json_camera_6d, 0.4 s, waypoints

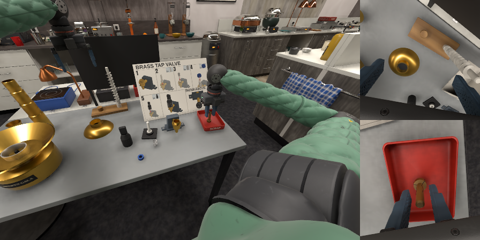R 159 -32 707, 0 78 63, 95 -20 25, 30. L -457 -245 610, 0 78 63, 77 -40 50, 110. Camera 476, 0 -78 -63
{"right": {"position": [0.159, -0.032, 0.707], "rotation": [-0.317, -0.597, 0.737, 0.949, -0.197, 0.248], "gripper": 0.030}, "left": {"position": [-0.457, -0.245, 0.610], "rotation": [-0.640, -0.484, 0.596, 0.768, -0.401, 0.499], "gripper": 0.110}}

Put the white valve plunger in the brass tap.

{"right": {"position": [0.159, -0.039, 0.701], "rotation": [-0.317, -0.598, 0.736, 0.948, -0.198, 0.248], "gripper": 0.036}, "left": {"position": [-0.457, -0.245, 0.610], "rotation": [-0.640, -0.484, 0.597, 0.768, -0.400, 0.500], "gripper": 0.110}}
